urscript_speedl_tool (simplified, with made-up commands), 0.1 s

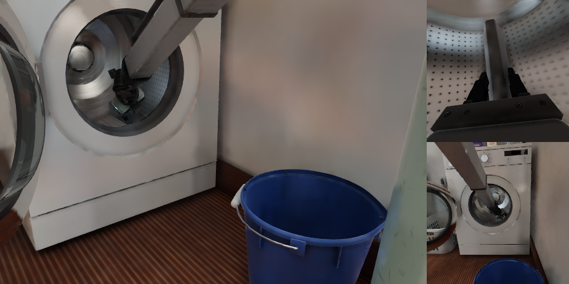R -278 353 1178, -15 62 77, 68 -50 54, 44. Camera 627, 1 36 93, 100 -3 0

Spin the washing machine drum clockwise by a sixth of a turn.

speedl(in_tool([0.003, -0.132, 0.003, 0.43, 0.05, 0.56]), a=5)
rq_move(152)
